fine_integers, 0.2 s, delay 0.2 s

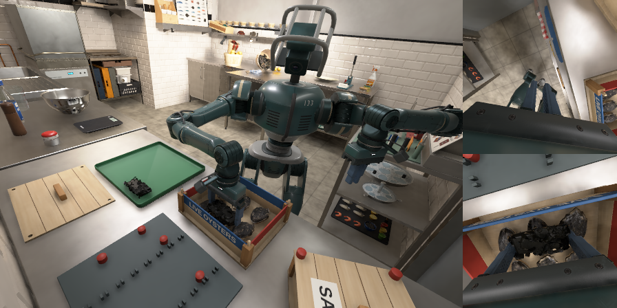R 513 -182 58, 1 0 -100, -52 -85 -1, 100. L 379 203 166, 0 0 -100, 44 -90 0, 14. Base. Camera 974 -116 543, -85 -11 -51, -17 98 8
51273,-18205,5847,-30185,8494,-87,9956,37928,20278,16612,30601,7006,60,1369,0,0,0

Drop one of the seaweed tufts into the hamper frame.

51273,-18206,5247,-30185,8490,-88,9775,37923,20275,16614,30602,7004,62,1368,2,-3,4
